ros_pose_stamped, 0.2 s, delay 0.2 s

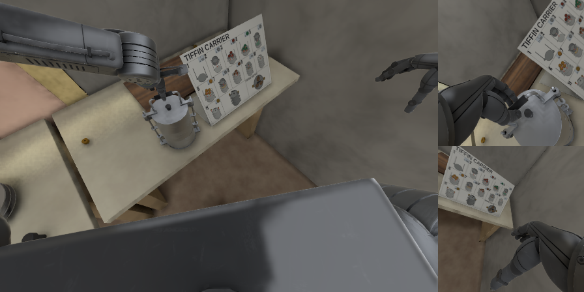R 323 -467 336, 0 0 -100, 100 0 0, 81, tips 13 -11 103, 18 89 104, 3 90 105, -11 90 102, -24 88 86. L 505 94 249, 0 1 -100, -98 -20 0, 14, tips 13 -24 105, 20 -51 105, 5 -51 106, -8 -31 52, -17 -33 44. Base. Camera 115 -13 614, 45 -8 -89, -17 -98 0
right_pose: {position: {x: 0.3228, y: -0.4667, z: 0.3359}, orientation: {x: -0.707, y: -0.707, z: 0.000, w: 0.001}}
right_gripper: {position: 0.0806}
right_thumb: {thumb_x: 0.0126, thumb_y: -0.0105, thumb_z: 0.1032}
right_index: {index_x: 0.0177, index_y: 0.0890, index_z: 0.1043}
right_middle: {middle_x: 0.0033, middle_y: 0.0896, middle_z: 0.1053}
right_ring: {ring_x: -0.0105, ring_y: 0.0899, ring_z: 0.1022}
right_little: {little_x: -0.0236, little_y: 0.0878, little_z: 0.0858}
left_pose: {position: {x: 0.5050, y: 0.0938, z: 0.2491}, orientation: {x: -0.775, y: 0.632, z: 0.001, w: 0.004}}
left_gripper: {position: 0.0142}
left_thumb: {thumb_x: 0.0130, thumb_y: -0.0241, thumb_z: 0.1047}
left_index: {index_x: 0.0200, index_y: -0.0512, index_z: 0.1052}
left_middle: {middle_x: 0.0054, middle_y: -0.0506, middle_z: 0.1057}
left_ring: {ring_x: -0.0076, ring_y: -0.0306, ring_z: 0.0518}
left_little: {little_x: -0.0173, little_y: -0.0327, little_z: 0.0443}
base: {forward: 0.0000, left: 0.0000, turn_left: 0.000}

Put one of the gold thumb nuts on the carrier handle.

right_pose: {position: {x: 0.3227, y: -0.4668, z: 0.3359}, orientation: {x: -0.707, y: -0.707, z: 0.001, w: 0.001}}
left_pose: {position: {x: 0.5050, y: 0.0938, z: 0.2490}, orientation: {x: -0.775, y: 0.632, z: 0.001, w: 0.004}}
left_gripper: {position: 0.0304}
left_thumb: {thumb_x: 0.0130, thumb_y: -0.0181, thumb_z: 0.1047}
left_index: {index_x: 0.0200, index_y: -0.0602, index_z: 0.1052}
left_middle: {middle_x: 0.0054, middle_y: -0.0606, middle_z: 0.1057}
left_ring: {ring_x: -0.0077, ring_y: -0.0326, ring_z: 0.0538}
left_little: {little_x: -0.0184, little_y: -0.0337, little_z: 0.0491}
